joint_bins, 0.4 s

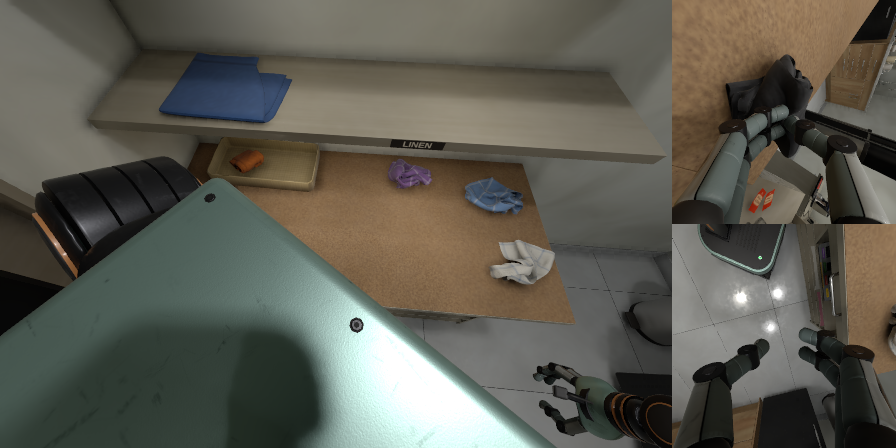R joints -18 45 121 47 -91 -3, 340 -342 988, 4 10 -99, 91 41 7, 32, tips 0 -25 145, 12 24 147, -12 24 146. L joints -25 49 49 111 -85 31, 144 476 858, 2 -77 -64, 2 -64 77, 0, tips 0 8 144, 12 -3 146, -12 -4 147. Torso joints 891. Base. Head 40 62. Camera 100 42 1633, 36 30 -88, 64 -77 0

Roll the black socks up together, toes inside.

128 128 128 128 128 128 65 128 128 128 128 128 128 128 128 128 112 132 148 142 141 138 0 128 128 128 128 128 128 128 128 128 128 128 128 128 128 128
